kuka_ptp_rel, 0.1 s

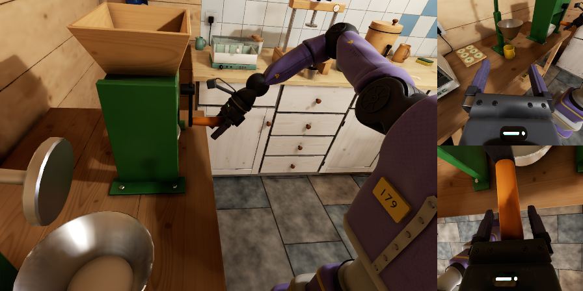R joints 26 107 -57 107 -64 15 -10, 325 -395 115, 63 11 -77, 0 -99 -14, 60. L joints -30 33 72 117 132 -81 114, 219 318 262, 73 -68 -7, -68 -71 -17, 68. Torso joints 400. Camera 414 183 521, -14 -77 -62, -99 11 9

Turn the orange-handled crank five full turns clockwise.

R: GRIP(63.1)
